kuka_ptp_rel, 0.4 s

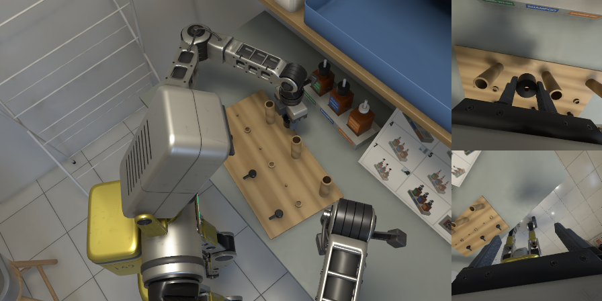R joints 128 38 -99 104 -58 97 -114, 379 -138 1209, 0 0 -100, 0 -100 0, 110. L joints 69 73 -77 112 84 -87 56, 379 341 956, -4 0 -100, 32 -95 -1, 38. Torso joints 469. Base. Camera 242 -325 2049, -6 48 -88, 98 -12 -13

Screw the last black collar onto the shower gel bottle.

R: PTP_REL {A1 0.04, A2 -0.03, A3 0.02, A4 -0.11, A5 0.05, A6 0.08, A7 -0.05}
L: PTP_REL {A1 6.75, A2 -10.37, A3 1.34, A4 -15.76, A5 0.88, A6 -5.67, A7 34.54}
L: GRIP(23.5)
